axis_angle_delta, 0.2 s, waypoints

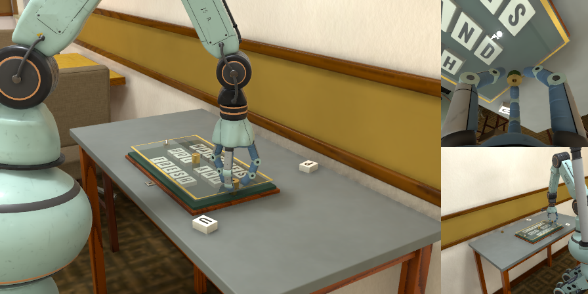R 308 -237 49, 1 0 -100, 1 -100 0, 37, tips 0 -26 146, 23 13 146, -23 14 146. Base. Camera -435 -941 498, 66 67 -34, 71 -71 0

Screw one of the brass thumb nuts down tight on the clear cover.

position: -0.1 0.0 0.0; rotation: 0.00 0.00 1.00 54.9; gripper: 3.7; thumb: 0.0 0.0 0.0; index: 0.1 0.0 0.0; middle: 0.0 0.0 0.0
base: 0.0 0.0 0.0
